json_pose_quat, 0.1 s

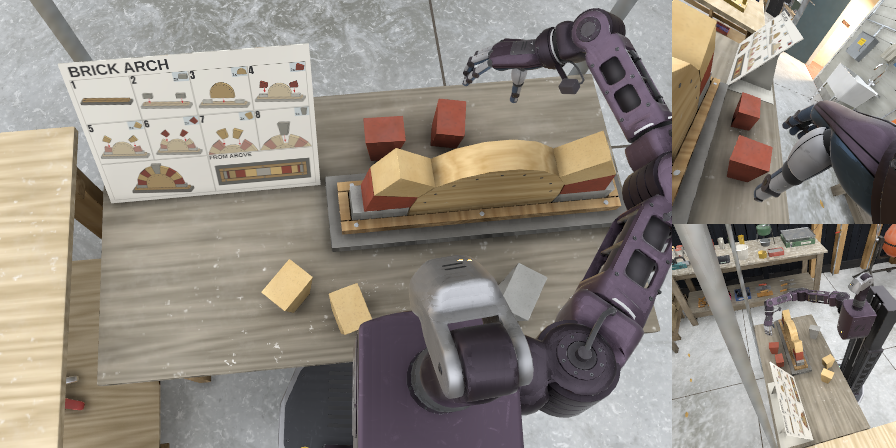R 575 -158 955, -12 16 -98, 34 93 11, 76, tips 13 -5 105, 17 84 106, 3 84 106, -10 84 102, -23 82 89. Base. Camera 6 105 1873, 32 1 -95, 2 -100 0
{"arm": {"position": [0.575, -0.158, 0.955], "rotation": [0.071, -0.168, -0.981, -0.067], "gripper": 0.076, "thumb": [0.013, -0.005, 0.105], "index": [0.017, 0.084, 0.106], "middle": [0.003, 0.084, 0.106], "ring": [-0.010, 0.084, 0.102], "little": [-0.023, 0.082, 0.089]}, "base": [0.000, 0.000, 0.000]}

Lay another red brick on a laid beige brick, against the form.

{"arm": {"position": [0.574, -0.128, 0.921], "rotation": [0.030, -0.099, -0.994, -0.031], "little": [-0.023, 0.084, 0.089]}}
